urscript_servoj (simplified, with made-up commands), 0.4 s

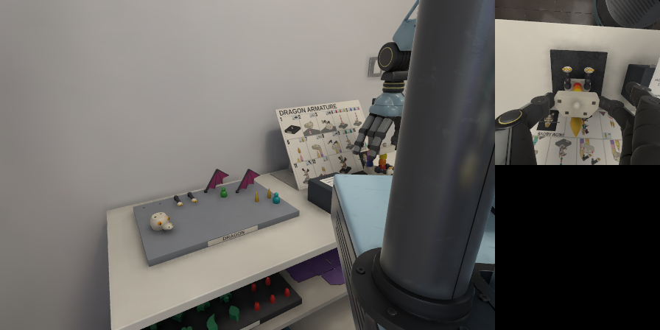R joints 25 37 32 107 -28 43 -104, 699 0 148, 1 0 -100, -61 79 -1, 70, tips 0 -49 176, 30 94 176, 0 44 176, -30 94 177. Torso joints 517. Camera -233 291 409, 93 17 -34, 17 -98 -4
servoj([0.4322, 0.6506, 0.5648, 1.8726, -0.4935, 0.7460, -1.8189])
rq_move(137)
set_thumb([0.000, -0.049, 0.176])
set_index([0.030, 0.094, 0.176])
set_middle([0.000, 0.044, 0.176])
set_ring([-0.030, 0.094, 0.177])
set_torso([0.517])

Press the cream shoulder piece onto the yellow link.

servoj([0.4261, 0.6692, 0.5551, 1.8730, -0.5027, 0.7339, -1.8138])
rq_move(162)
set_thumb([0.000, -0.012, 0.166])
set_index([0.030, 0.095, 0.176])
set_middle([0.000, -0.006, 0.157])
set_torso([0.515])
